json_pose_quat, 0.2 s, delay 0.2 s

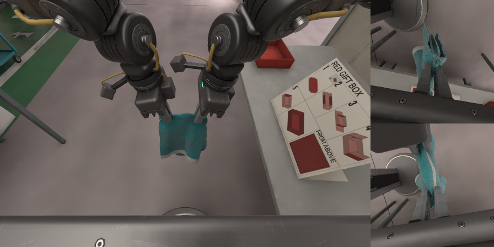R 379 -36 1106, 0 23 -97, 100 1 1, 10. L 378 46 1106, 0 -23 -97, 100 -1 0, 8. Base. Head 0 55. Camera 122 0 1441, 57 0 -82, 0 -100 0
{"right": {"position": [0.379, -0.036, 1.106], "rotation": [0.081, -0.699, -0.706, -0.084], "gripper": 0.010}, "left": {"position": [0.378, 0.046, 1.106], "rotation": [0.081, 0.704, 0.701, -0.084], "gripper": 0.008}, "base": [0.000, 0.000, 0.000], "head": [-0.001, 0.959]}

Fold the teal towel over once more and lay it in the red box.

{"right": {"position": [0.379, -0.037, 1.106], "rotation": [0.081, -0.698, -0.706, -0.084], "gripper": 0.006}, "left": {"position": [0.378, 0.047, 1.106], "rotation": [0.079, 0.703, 0.702, -0.083], "gripper": 0.004}, "base": [0.102, 0.000, -0.002]}
